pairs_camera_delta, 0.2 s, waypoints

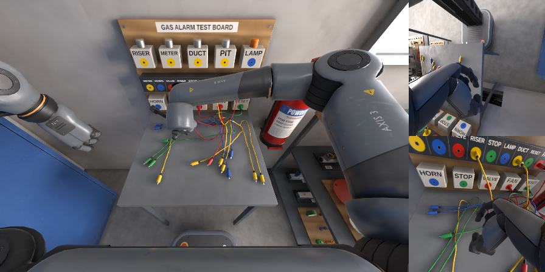R -108 -12 591, -39 54 74, 47 -58 67, 15, tips 17 24 107, 26 68 109, 6 44 75, -13 40 67. L -371 -3 430, -30 -1 95, -63 -75 -21, 7, tips 17 -30 107, 25 -63 108, 6 -44 75, -13 -40 67. Base. Head 0 50. Camera 1282, 0 -65 -76

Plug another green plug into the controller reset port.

R: position x=-35 y=+6 z=+21 rotation rx=+2.8 ry=-2.8 rz=-12.3 grip=+1 thumb thumb_x=+0 thumb_y=+0 thumb_z=+0 index index_x=-1 index_y=+0 index_z=+0 middle middle_x=+0 middle_y=+0 middle_z=-1 ring ring_x=+0 ring_y=+0 ring_z=+0 | L: position x=-1 y=+1 z=+0 rotation rx=-0.1 ry=+0.1 rz=+0.3 grip=+1 thumb thumb_x=+0 thumb_y=+1 thumb_z=+0 index index_x=+0 index_y=+0 index_z=+0 middle middle_x=+0 middle_y=+0 middle_z=+0 ring ring_x=+0 ring_y=+0 ring_z=+0 | base forward=+0 left=+0 turn_left=+0.0
